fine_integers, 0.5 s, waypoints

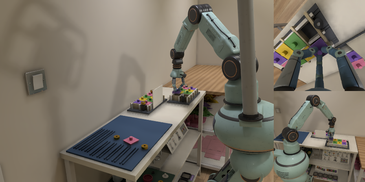R 395 -331 93, 0 -1 -100, 93 38 0, 10, tips 0 -12 146, 12 7 146, -11 7 146. Base. Camera -110 1157 537, 47 -84 -28, -88 -48 -4
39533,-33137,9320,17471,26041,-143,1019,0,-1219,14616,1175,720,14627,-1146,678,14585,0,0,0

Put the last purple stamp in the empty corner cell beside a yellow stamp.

39495,-33151,8991,18033,25854,-46,0,0,-196,14103,-141,-91,13819,-18,-35,13958,0,0,0
